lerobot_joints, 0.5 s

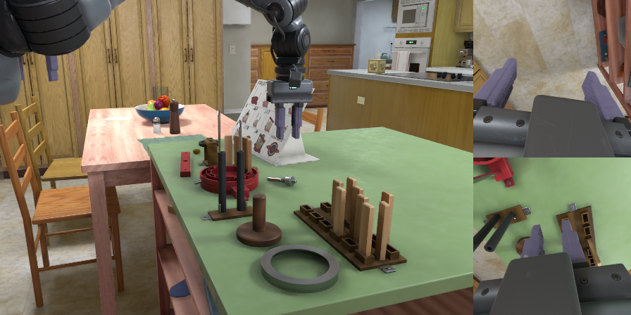R joints 119 14 108 99 61 24 133, 330 -627 179, 0 1 -100, 38 -92 -1, 27. L joints 156 7 -138 120 -29 42 -162, 387 63 298, 0 0 -100, 0 -100 0, 94. Torso joints 562. Base. Camera -613 -698 380, 94 19 -27, 20 -98 0
{"right_j1.pos": 119.3, "right_j2.pos": 13.7, "right_j3.pos": 108.0, "right_j4.pos": 99.0, "right_j5.pos": 60.7, "right_j6.pos": 24.3, "right_j7.pos": 133.0, "right_grip.pos": 29, "left_j1.pos": 156.3, "left_j2.pos": 7.2, "left_j3.pos": -137.7, "left_j4.pos": 120.1, "left_j5.pos": -28.7, "left_j6.pos": 42.5, "left_j7.pos": -162.1, "left_grip.pos": 100, "t1.pos": 562.4, "forward.pos": 0.0, "left.pos": 0.0, "turn_left.pos": 0.0}

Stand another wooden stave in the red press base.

{"right_j1.pos": 119.1, "right_j2.pos": 27.6, "right_j3.pos": 100.6, "right_j4.pos": 93.3, "right_j5.pos": 63.5, "right_j6.pos": 24.5, "right_j7.pos": 118.6, "right_grip.pos": 29, "left_j1.pos": 156.3, "left_j2.pos": 7.1, "left_j3.pos": -137.7, "left_j4.pos": 120.1, "left_j5.pos": -28.8, "left_j6.pos": 42.5, "left_j7.pos": -162.1, "left_grip.pos": 100, "t1.pos": 562.4, "forward.pos": 0.1, "left.pos": 0.1, "turn_left.pos": 0.0}
